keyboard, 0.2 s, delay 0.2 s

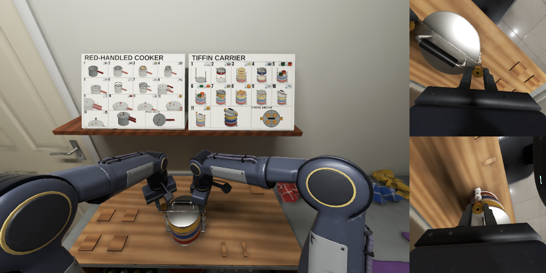R -6 538 362, 0 100 0, -30 0 -95, 25. L -165 538 363, 0 100 0, -85 0 -53, 25. Base. Head 0 31. Camera 723, 0 51 86, 100 0 0

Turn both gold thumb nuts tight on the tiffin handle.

R> e23 x25 L> e23 x25
